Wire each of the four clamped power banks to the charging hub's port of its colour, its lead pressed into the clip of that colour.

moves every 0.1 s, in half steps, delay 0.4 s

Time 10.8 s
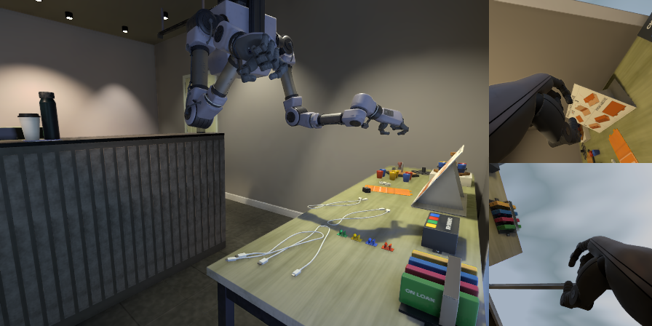C510 R510475394491573433593482468016t516525608i523568609m505544574r489540566l473538559e457493484 L666513525548566558417513554015t516475608i523432610m505456575r489460566l473462559e565493566

R500540500e500540500 L500540500e500540500
R500540500e500540500 L500540500e500540500
R500542500e500542500 L500542500e500540500
R500540500e500542500 L500540500e500542500
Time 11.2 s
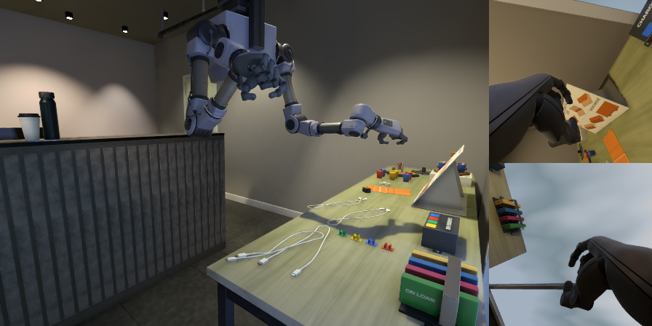C510 R510486394491573433593482468016t516525608i523568609m505544574r489540566l473538559e457503485 L666524525548566558417513554015t516475608i523432610m505456575r489460566l473462559e565502566

R500540500e500540500 L500540500e500540500
R500540500e500540500 L500540500e500540500
R498538501e500540500 L500538500e500540500
R500540500e500542500 L500540500e500542500
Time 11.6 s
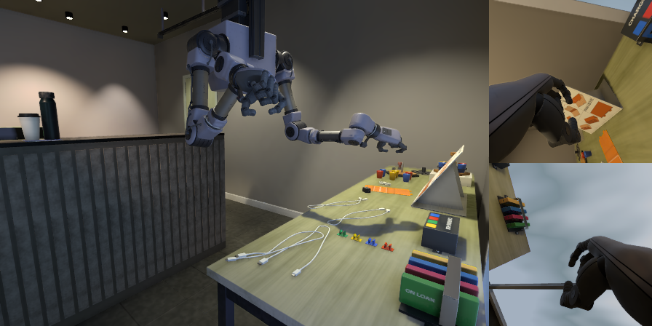C510 R510495394491573433593482468016t516525608i523568609m505544574r489540566l473538559e456512485 L666533525548566558417513554015t516475608i523432610m505456575r489460566l473462559e565511566

R500542500e500542500 L500542500e500542500
R500540500e502542499 L500540500e500542500
R500542500e500542500 L500542500e500542500
R500540500e500542500 L500540500e500542500
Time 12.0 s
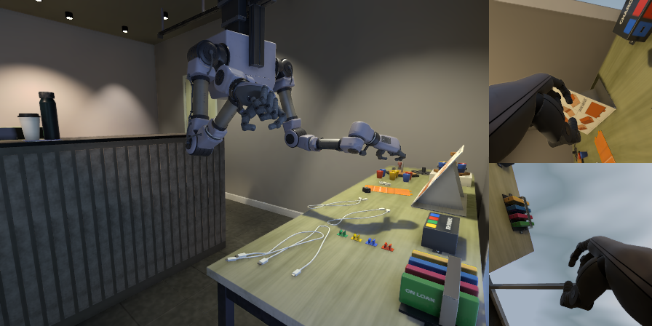C510 R510504394491573433593482468016t516525608i523568609m505544574r489540566l473538559e456520485 L666542525548566558417513554015t516475608i523432610m505456575r489460566l473462559e565520566

R500544500e500542500 L500544500e500542500
R500540500e500540500 L500540500e500540500
R500538500e500540500 L500538500e500540500
R500540500e500540500 L500540500e500540500
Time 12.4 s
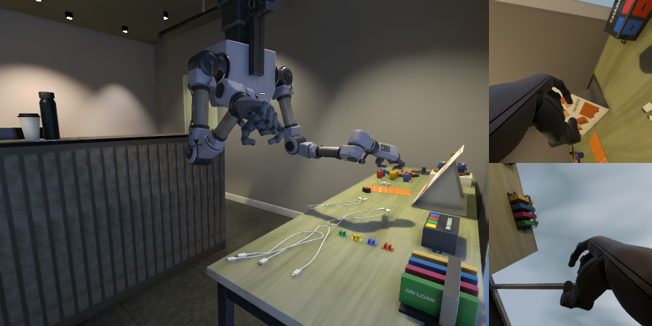C510 R510513394491573432593482468016t516525608i523568609m505544574r489540566l473538559e456530485 L666551525548566558417513554015t516475608i523432610m505456575r489460566l473462559e565529566

R500544500e500542500 L500544500e500542500
R500542500e500542500 L500542500e500542500
R500540500e500542500 L500540500e500542500
R500540500e502542499 L500540500e500542500
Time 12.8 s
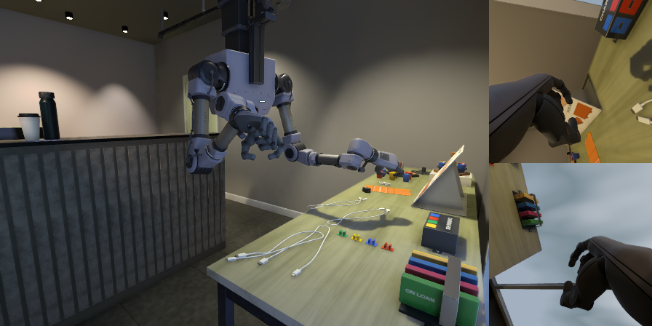C510 R510522394491573433593482468016t516525608i523568609m505544574r489540566l473538559e456538485 L666559525548566558417513554015t516475608i523432610m505456575r489460566l473462559e565538566

R500540500e500540500 L500540500e500540500
R500542500e500540500 L500542500e500540500
R500540500e500540500 L500538500e500540500
R500542500e500542500 L500542500e500542500
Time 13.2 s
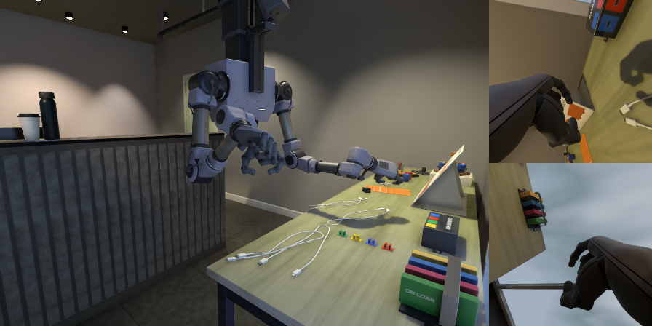C510 R510531394491573433593482468016t516525608i523568609m505544574r489540566l473538559e456548485 L666569525548566558417513554015t516475608i523432610m505456575r489460566l473462559e565547566

R500540500e502542499 L500542500e500542500
R500538500e502540499 L500538500e500542500
R500534500e502540496 L500534500e500540500
R500528500e504538492 L500528500e502538499
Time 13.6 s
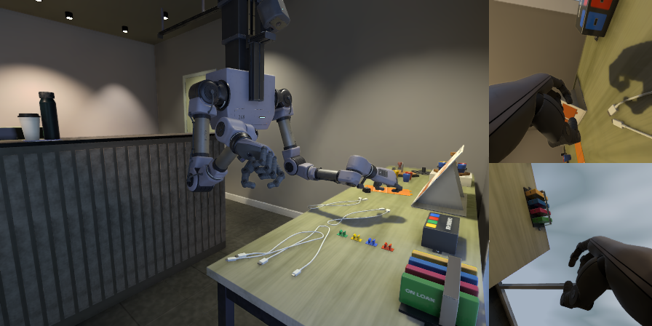C510 R510540394491573433593482468016t516525608i523568609m505544574r489540566l473538559e456556485 L666578525548566558417513554015t516475608i523432610m505456575r489460566l473462559e565556566

R500518500e503526493 L500518500e502528499
R500510500e500514497 L500510500e500514500
hold
hold
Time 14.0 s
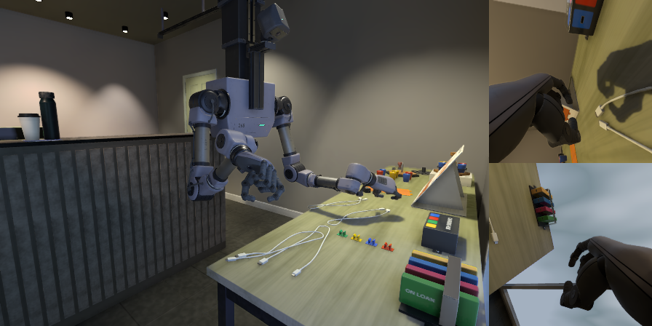C510 R510548394491573433593482468016t516525608i523568609m505544574r489540566l473538559e457565484 L666586525548566558417513554015t516475608i523432610m505456575r489460566l473462559e565565566

L500512497
L504524495
L504538492500498500500
L503550490500496500500
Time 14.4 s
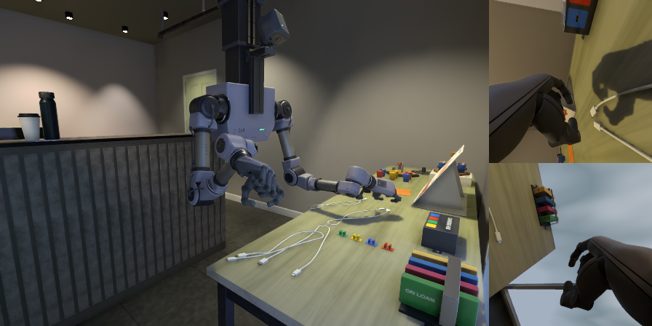C510 R510550394491573433593482468016t516525608i523568609m505544574r489540566l473538559e457569483 L666588525548566558417513554015t516475608i523432610m505456575r489460566l473462559e565569566

L501548492
L502540496
L502528499500500500500
L500516500
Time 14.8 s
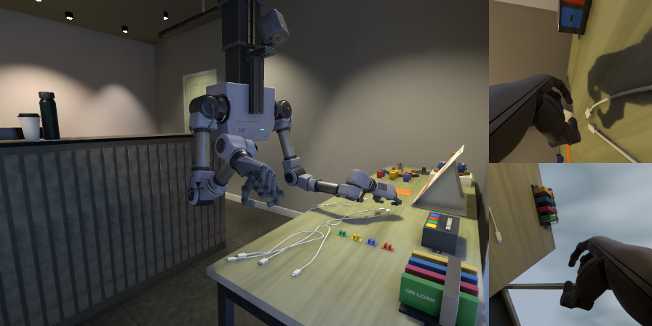C510 R510551394491573433593482468016t516525608i523568609m505544574r489540566l473538559e457569483 L666593524547566558416513553015t516475608i523432610m505456575r489460566l473462559e565568565

hold
L499506498
hold
hold
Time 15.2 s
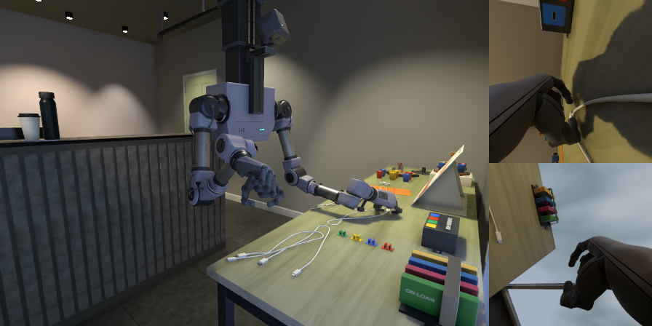C510 R510551394491573433593482468016t516525608i523568609m505544574r489540566l473538559e457569484 L667602523547566559416513552015t516475608i523432610m505456575r489460566l473462559e566568563

L497504500
L498504501
L500502503i500499501
L502502506i500498501
L505502514
L508502519
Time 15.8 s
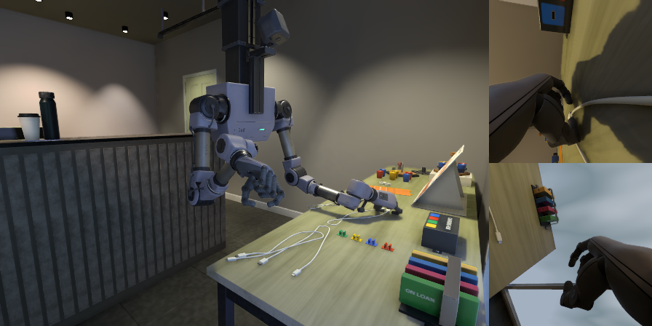C510 R510551394491573433593482468016t516525608i523568609m505544574r489540566l473538559e457569484 L667602523547566559416514552015t515475608i523433609m505456575r489460566l473462559e566568563

L508502519501502502500i500499501
L507504517
hold
L502506506
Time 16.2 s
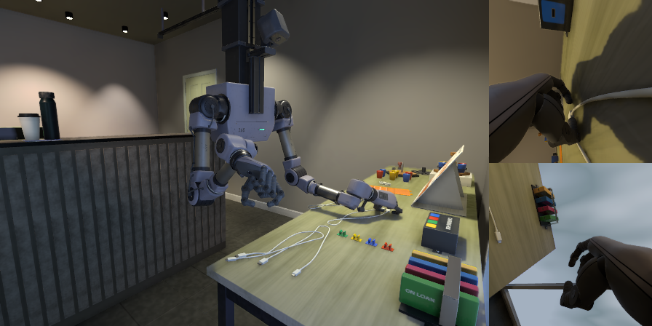C510 R510551394491573433593482468016t516525608i523568609m505544574r489540566l473538559e457569484 L668602524547566559416513552015t515475608i523432609m505456575r489460566l473462559e566568564

hold
hold
Lt500499500i500501501
Lt500495500i499504500
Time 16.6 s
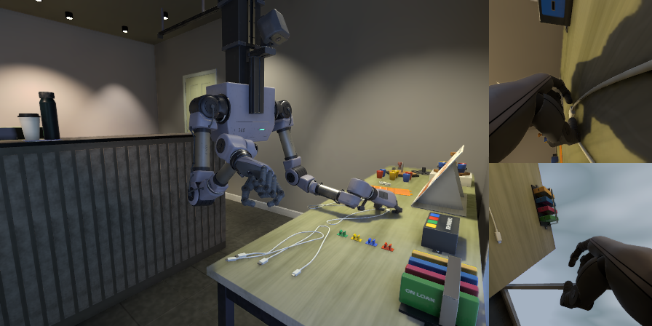C510 R510551394491573433593482468016t516525608i523568609m505544574r489540566l473538559e457569484 L669602527547566558416513553015t515475608i523432609m505456575r489460566l473462559e567568567

hold
Li499504500
Li499504501
Lt500499500i500504501
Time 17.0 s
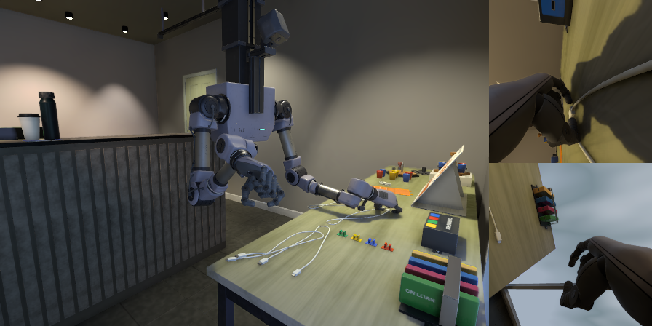C510 R510551394491573433593482468016t516525608i523568609m505544574r489540566l473538559e457569484 L669602527547566558416513553015t515474608i523433609m505456575r489460566l473462559e567568567

Lt500499500i500504501
Lt500498500i500505500
Lt500497500i500505500
Lt500497500i500505500
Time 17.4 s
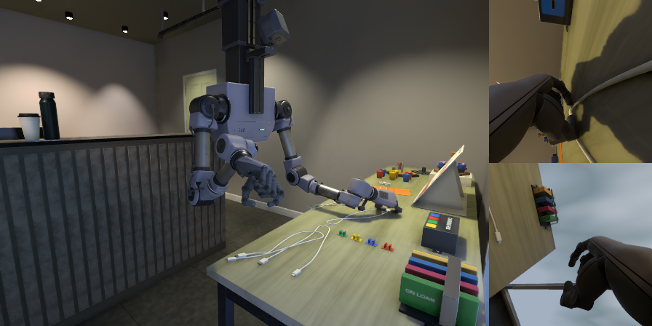C510 R510551394491573433593482468016t516525608i523568609m505544574r489540566l473538559e457569484 L669602527547566558416513553008t515470608i522437609m505456575r489460566l473462559e567568567

Lt501498499i500503499m500500499
Lt501490495i499509495m500500497r500500498l500500498
Lt503483491i499516490r500500497
Lt503481490i499518488m500500497l500500497
